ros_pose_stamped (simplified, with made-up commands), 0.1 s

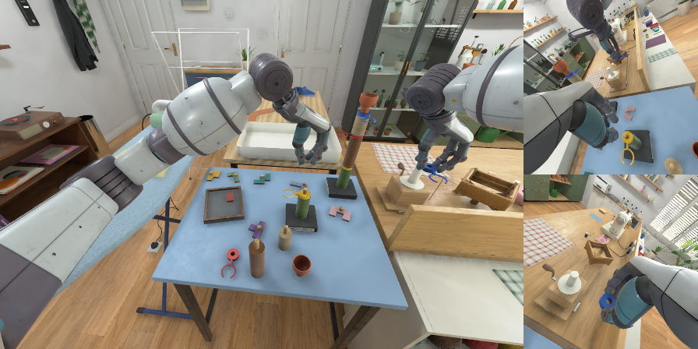R 871 -306 1028, -1 0 -100, 26 -97 0, 30, tips 22 32 153, 34 83 155, 9 81 154. L 748 56 1058, -1 0 -100, -64 77 1, 10, tips 22 -43 154, 35 -73 155, 9 -72 155. Head 18 38. Camera 224 26 1389, 75 24 -61, 31 -95 0
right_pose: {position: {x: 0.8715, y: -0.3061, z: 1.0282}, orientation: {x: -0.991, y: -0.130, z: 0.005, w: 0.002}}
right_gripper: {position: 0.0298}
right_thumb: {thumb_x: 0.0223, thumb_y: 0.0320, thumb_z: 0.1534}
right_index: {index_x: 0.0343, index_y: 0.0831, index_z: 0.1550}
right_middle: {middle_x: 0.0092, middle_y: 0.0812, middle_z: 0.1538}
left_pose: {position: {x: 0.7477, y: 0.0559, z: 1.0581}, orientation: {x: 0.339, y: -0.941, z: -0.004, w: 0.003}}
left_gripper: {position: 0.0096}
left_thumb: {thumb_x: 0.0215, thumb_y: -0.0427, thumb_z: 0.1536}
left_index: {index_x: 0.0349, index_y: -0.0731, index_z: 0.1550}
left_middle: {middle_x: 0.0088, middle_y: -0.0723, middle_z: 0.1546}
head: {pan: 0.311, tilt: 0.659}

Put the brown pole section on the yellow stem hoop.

right_pose: {position: {x: 0.8709, y: -0.3055, z: 1.0289}, orientation: {x: -0.991, y: -0.130, z: 0.005, w: 0.001}}
right_gripper: {position: 0.0144}
right_thumb: {thumb_x: 0.0237, thumb_y: 0.0440, thumb_z: 0.1510}
right_index: {index_x: 0.0333, index_y: 0.0762, index_z: 0.1532}
right_middle: {middle_x: 0.0090, middle_y: 0.0772, middle_z: 0.1523}
left_pose: {position: {x: 0.7017, y: 0.0742, z: 1.0367}, orientation: {x: 0.324, y: -0.946, z: -0.003, w: 0.005}}
left_gripper: {position: 0.0256}
left_thumb: {thumb_x: 0.0215, thumb_y: -0.0347, thumb_z: 0.1529}
left_index: {index_x: 0.0336, index_y: -0.0807, index_z: 0.1546}
left_middle: {middle_x: 0.0088, middle_y: -0.0808, middle_z: 0.1541}
